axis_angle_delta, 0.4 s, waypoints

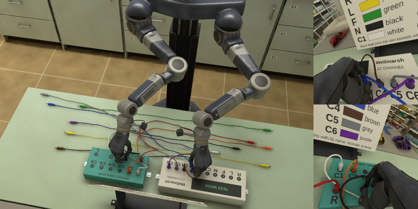R 659 -157 63, 12 22 -97, 91 -41 2, 6, tips 18 32 106, 18 63 107, 6 43 74, -10 41 66, -22 39 60. L 668 143 75, 10 -22 -97, -90 -43 0, 7, tips 18 -31 107, 18 -62 108, 6 -43 74, -10 -40 66, -21 -39 59. Base. Camera 1362 103 1427, -60 -10 -80, -18 98 1

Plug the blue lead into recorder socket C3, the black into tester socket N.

right position: 0.0 0.0 -0.1; gripper: 0.5; thumb: 0.0 0.3 0.0; index: 0.0 -0.3 0.0; middle: 0.0 0.0 0.0; ring: 0.0 0.0 -0.1; little: 0.0 0.0 0.0
left position: 0.1 0.0 0.0; gripper: 0.5; thumb: 0.0 -0.3 0.0; index: 0.0 0.3 0.0; middle: 0.0 0.0 0.0; ring: 0.0 0.0 0.0; little: 0.0 0.0 0.0
base: 0.0 0.0 0.0
